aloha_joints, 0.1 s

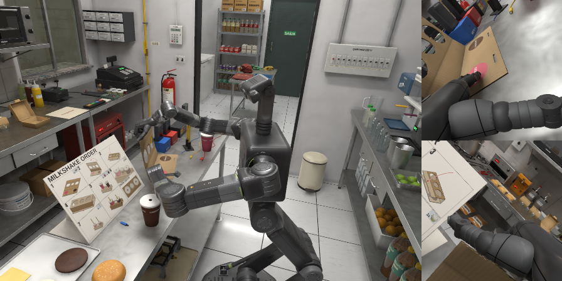R joints 66 49 -42 103 47 -78 34, 582 -267 1080, 24 2 -97, 97 7 24, 0, tips 99 52 83, 20 43 116, 5 44 116, -10 39 69, -20 38 63. L joints 76 7 -94 74 91 -36 -21, 466 -157 854, 3 -14 -99, -15 98 -14, 96, tips 116 7 57, 26 -143 98, 4 -155 100, -18 -144 98, -38 -124 84. Torso joints 304. Base. Camera 221 1055 1709, 0 -91 -42, -100 -1 4
[1.321, 0.126, -1.644, 1.293, 1.583, -0.633, -0.372, 1.00, 0.116, 0.007, 0.057, 0.026, -0.143, 0.098, 0.004, -0.155, 0.100, -0.018, -0.144, 0.098, -0.038, -0.124, 0.084, 1.147, 0.847, -0.732, 1.790, 0.827, -1.363, 0.593, 0.00, 0.099, 0.052, 0.083, 0.020, 0.043, 0.116, 0.005, 0.044, 0.116, -0.010, 0.039, 0.069, -0.020, 0.038, 0.063, 0.304, 0.000, 0.000, 0.000]

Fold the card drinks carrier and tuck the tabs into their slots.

[1.359, 0.120, -1.727, 1.366, 1.385, -0.606, -0.032, 1.00, 0.115, 0.008, 0.057, 0.030, -0.142, 0.099, -0.005, -0.145, 0.110, -0.018, -0.142, 0.101, -0.038, -0.124, 0.084, 1.147, 0.847, -0.731, 1.789, 0.828, -1.362, 0.592, 0.00, 0.099, 0.052, 0.083, 0.020, 0.036, 0.115, 0.005, 0.043, 0.115, -0.010, 0.039, 0.069, -0.021, 0.038, 0.063, 0.304, 0.000, 0.000, 0.000]
